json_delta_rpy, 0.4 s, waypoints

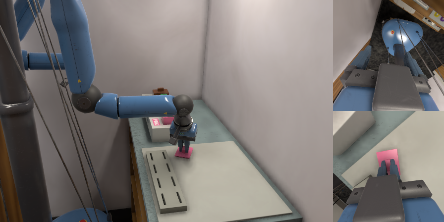R 447 -288 35, 23 26 -94, 75 -66 0, 13. L 165 210 64, 0 0 -100, 0 -100 0, 94. Base. Camera -62 -1143 617, 41 82 -40, 90 -44 2

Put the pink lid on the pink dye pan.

{"right": {"position": {"x": 2.1, "y": 16.6, "z": 60.5}, "rotation": {"roll": -0.1, "pitch": 0.0, "yaw": -6.4}, "grip": 0.00}, "left": {"position": {"x": 0.2, "y": -0.1, "z": 0.0}}}
